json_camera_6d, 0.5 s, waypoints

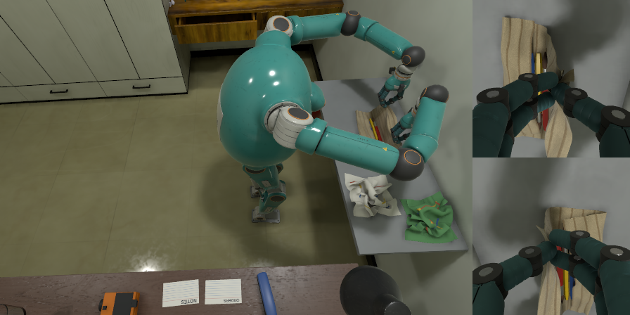R 649 -74 1057, 4 53 85, -100 -1 5, 0, tips 0 -4 142, 12 6 145, -12 5 145. L 650 -237 1158, 5 54 84, 100 0 -5, 0, tips 0 9 145, 12 -2 145, -12 -3 147. Base. Camera 1840, -5 -53 -85
{"right": {"position": [0.649, -0.074, 1.057], "rotation": [-0.031, 0.847, -0.530, -0.999, -0.006, 0.049], "gripper": 0.000, "thumb": [0.000, -0.004, 0.142], "index": [0.012, 0.006, 0.145], "middle": [-0.012, 0.005, 0.145]}, "left": {"position": [0.650, -0.237, 1.158], "rotation": [0.028, -0.840, 0.542, 0.999, -0.001, -0.054], "gripper": 0.000, "thumb": [0.000, 0.009, 0.145], "index": [0.012, -0.002, 0.145], "middle": [-0.012, -0.003, 0.147]}, "base": [0.000, 0.000, 0.000]}

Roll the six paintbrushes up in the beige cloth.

{"right": {"position": [0.670, -0.066, 1.068], "rotation": [-0.024, 0.848, -0.530, -0.999, 0.001, 0.046], "gripper": 0.000, "thumb": [0.000, 0.009, 0.135], "index": [0.012, -0.007, 0.139], "middle": [-0.012, -0.006, 0.139]}, "left": {"position": [0.669, -0.229, 1.169], "rotation": [0.019, -0.840, 0.543, 0.999, -0.009, -0.049], "gripper": 0.001, "thumb": [0.000, -0.010, 0.135], "index": [0.012, 0.012, 0.139], "middle": [-0.012, 0.014, 0.138]}, "base": [0.000, 0.000, 0.000]}
